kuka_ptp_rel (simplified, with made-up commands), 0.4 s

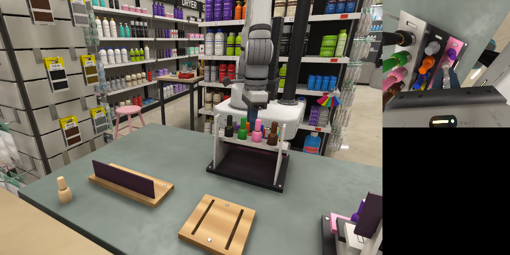R joints -21 7 146 0 27 78, 331 104 112, 0 0 -100, -84 -54 0, 14. Torso joints 487. Base. Camera 963 278 366, -78 -50 -38, -53 85 -1

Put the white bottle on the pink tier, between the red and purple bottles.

PTP_REL {A1 0.17, A2 1.57, A3 0.22, A4 0.00, A5 -1.79, A6 -0.17}
GRIP(0.0)
